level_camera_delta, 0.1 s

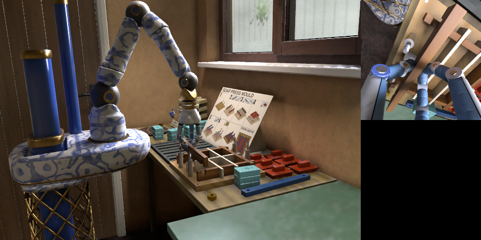R 25 364 1190, 0 100 0, 93 0 36, 8, tips 0 -18 146, 6 7 144, -5 7 144. Base. Camera 468, -1 21 98, 100 4 0

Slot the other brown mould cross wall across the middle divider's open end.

R499505498499499501492t500521489i484487487m516487487 B500500500
